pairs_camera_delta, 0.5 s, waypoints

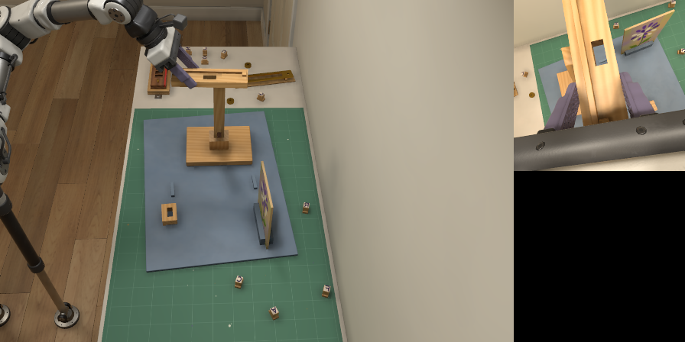R -155 -229 1208, 57 55 61, -1 75 -67, 51. Base. Camera 1182, 5 -64 -76

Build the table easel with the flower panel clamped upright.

position x=-8 y=-60 z=+53 rotation rx=+1.8 ry=+0.7 rz=-4.9 grip=-10 | base forward=+0 left=+0 turn_left=+0.0
